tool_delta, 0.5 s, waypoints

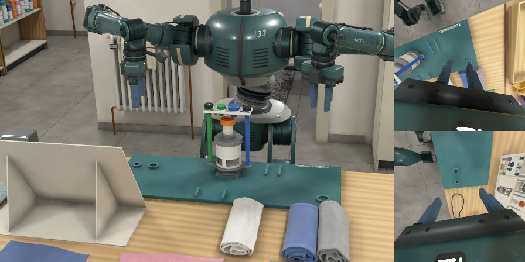R -201 629 1705, 0 100 -1, -9 -1 -100, 90. L 326 629 1589, 0 100 0, 72 0 -70, 34. Base. Camera 886, -2 40 92, 100 4 0

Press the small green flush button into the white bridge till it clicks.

done
